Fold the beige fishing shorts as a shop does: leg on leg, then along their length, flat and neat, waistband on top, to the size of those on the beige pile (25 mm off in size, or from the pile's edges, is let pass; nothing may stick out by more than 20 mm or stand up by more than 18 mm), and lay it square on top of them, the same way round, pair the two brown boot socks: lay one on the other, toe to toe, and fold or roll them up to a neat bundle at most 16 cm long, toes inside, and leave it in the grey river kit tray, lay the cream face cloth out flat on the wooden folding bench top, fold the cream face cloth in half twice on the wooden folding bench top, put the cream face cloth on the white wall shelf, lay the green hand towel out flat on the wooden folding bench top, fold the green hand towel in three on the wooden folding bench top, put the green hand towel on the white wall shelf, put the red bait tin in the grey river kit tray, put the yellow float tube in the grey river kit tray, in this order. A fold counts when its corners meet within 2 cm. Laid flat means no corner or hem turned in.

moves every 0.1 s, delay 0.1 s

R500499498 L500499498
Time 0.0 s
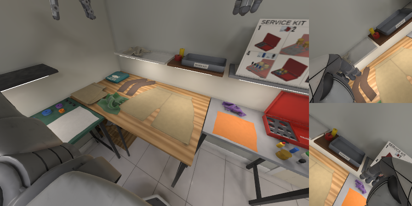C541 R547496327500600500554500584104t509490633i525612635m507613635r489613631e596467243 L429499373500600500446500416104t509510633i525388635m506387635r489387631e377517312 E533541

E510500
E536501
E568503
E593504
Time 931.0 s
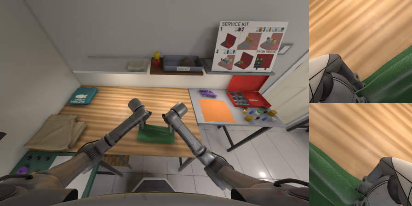C548 R529674340494587451502550587002t516535636i525553635m504554634r489554631e575639269 L478674347496587450487450414000t516462635i525445636m505446634r489447631e422632283 E500548

R501499496t499491499i500520500m502517501r500518500 L498498497t498512500i500480501m501483501r500482500
R500499497500500500500t498488499i499518498m502516500 L499498497t497515501i499483499m501486501
R500498497t499494500i499508500m501507500 L499498497t499507500i499494499m501494500
R500497496t500499500i500501500m500502500 L500498497t500501500i500501499
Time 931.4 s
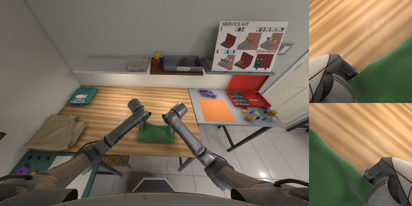C548 R530674339495586450503550586032t515527634i525575635m507574635r489574632e575639268 L478674346496587450487450414032t515473634i525424636m506426635r489426631e421632282 E500548

R500498496 L500498496m500501500
R500498497i500498500 L500498496m500501500
R500498497i500499500m500499500 L500498496
R500498496 L500498497
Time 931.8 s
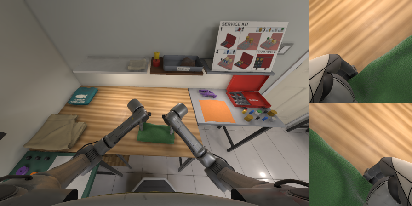C548 R530673338495587450503550587031t515527634i525574635m506575635r489574632e575640268 L478673345496587450487450414031t515473634i525426635m506426635r489426631e421633281 E500548

R500498496 L499498497
L499498497
L500499499
R500499502 L500499502
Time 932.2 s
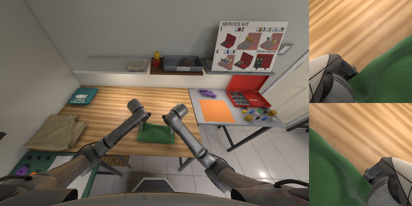C548 R530673337495587450503550587031t515527634i525574635m506574635r489574632e575640267 L477673344496587450487450414030t515473634i525426635m506426635r489426631e420633281 E500548

R500498505 L501499504
R500498506 L501498506
R501499506 L500498506
R501499506 L500498506
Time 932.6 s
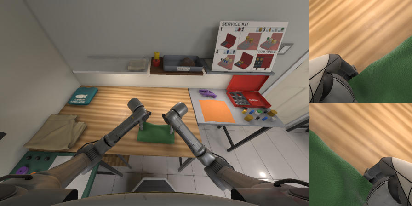C548 R530672339495586450503550586031t515527634i525574635m506574635r489574632e575639268 L478672346496587450487450414030t515473634i525426635m506426635r489426631e421632282 E500548

R501498506 L501498506
R500498506 L501498506
R500498506 L501499506
R500498506 L501499506
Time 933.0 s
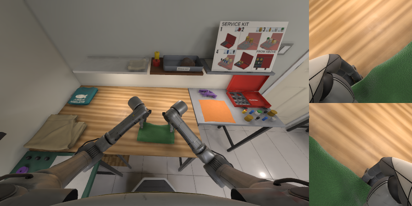C548 R530672342495586450503550586031t515527634i525574635m506574635r489574632e574638271 L478672349496587450487450414030t515473634i525426635m506426635r489426631e422631284 E500548

R501498506 L500498506
R501499505 L500498505
R501499505 L501498505
R500498506 L501499506
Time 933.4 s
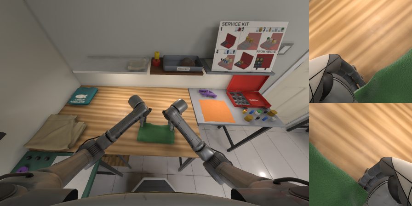C548 R530672345495586450503550586031t515527634i525574635m506574635r489574632e574637273 L478672352496587450487450414030t515473634i525426635m506426635r489426631e423630286 E500548

R500497506 L500498506
R501494504e503496508 L499494504
R502490503 L499489503
R502488502 L499487503
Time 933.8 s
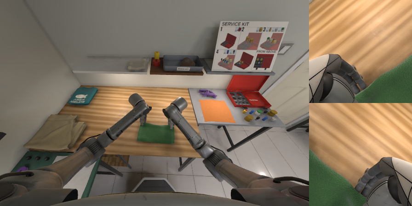C548 R531670347495586450503550586031t515527634i525574635m506574635r489574632e574636275 L478670354496587450487450414030t515473634i525426635m506426635r489426631e424629288 E500548

R501487502 L499487503
R501487503 L499488502
R501487503 L499488502
R502488502 L499487503
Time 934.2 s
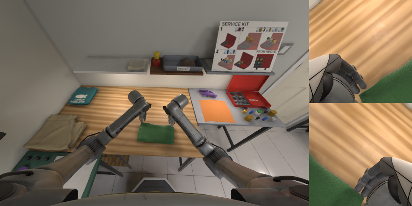C548 R531665349495587450503550587031t515527634i525574635m506574635r489574632e575635278 L478665356497587450487450414030t515473634i525426635m506426635r489426631e423628290 E500548

R502488502 L499488503
L499492501
R500497500
hold
